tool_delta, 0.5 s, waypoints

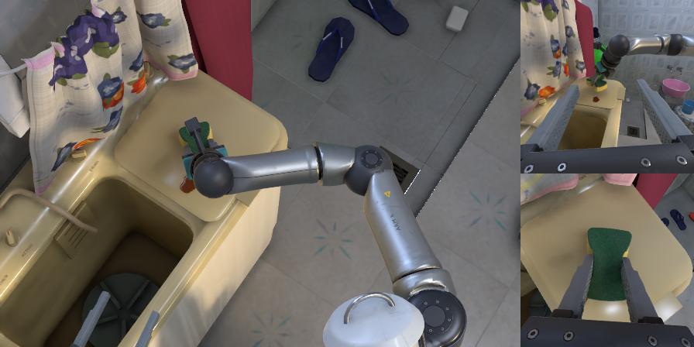R -96 1600 615, -16 81 56, 96 -1 29, 37. L -195 1418 260, 39 10 92, 92 -12 -37, 80. Camera 1664, 1 94 33, 100 -1 0

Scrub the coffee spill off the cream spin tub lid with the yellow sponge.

R458457489533500453497 L500500500
